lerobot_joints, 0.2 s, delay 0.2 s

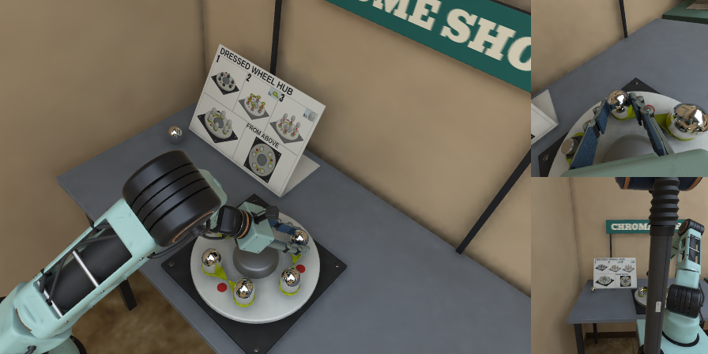R joints 29 43 37 125 48 -53 141, 609 -79 88, 70 -36 -62, -46 -89 0, 44. Torso joints 396. Base. Camera 113 -403 951, 50 45 -74, 71 -70 6
{"j1.pos": 29.0, "j2.pos": 43.3, "j3.pos": 37.4, "j4.pos": 125.0, "j5.pos": 48.0, "j6.pos": -52.6, "j7.pos": 141.2, "grip.pos": 32, "t1.pos": 395.7, "forward.pos": 0.0, "left.pos": 0.0, "turn_left.pos": 0.0}

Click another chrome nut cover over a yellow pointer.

{"j1.pos": 29.0, "j2.pos": 42.4, "j3.pos": 37.6, "j4.pos": 124.7, "j5.pos": 50.0, "j6.pos": -51.1, "j7.pos": 139.7, "grip.pos": 25, "t1.pos": 396.1, "forward.pos": -0.1, "left.pos": 0.0, "turn_left.pos": 0.0}
